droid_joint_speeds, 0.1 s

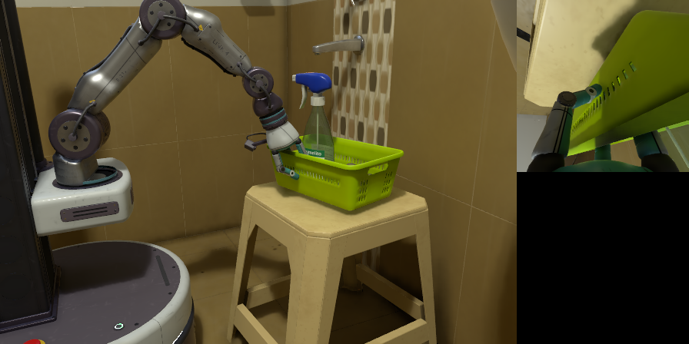R joints 15 35 100 22 -29, 510 -122 482, 37 -10 -92, 91 25 34, 0, tips 0 -8 122, 3 2 122, -4 2 122. Torso joints 152. Camera 87 -966 785, 34 89 -30, 93 -37 -3

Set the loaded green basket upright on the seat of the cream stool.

[0.01, 0.05, 0.01, -0.04, -0.01, 0.60, 0.000, 0.000, 0.000, 0.000, 0.000, 0.000, 0.000, 0.000, 0.000, 0.000]
